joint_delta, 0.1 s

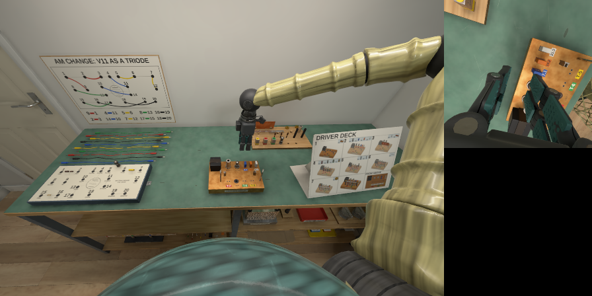R joints 129 45 42 118 -72 -63 -23, 649 -229 158, -1 0 -100, -99 17 1, 34. Torso joints 649. Base. Camera 130 -16 680, 69 -13 -71, -19 -98 0

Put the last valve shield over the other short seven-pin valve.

R511532483466504478437500 B500500500
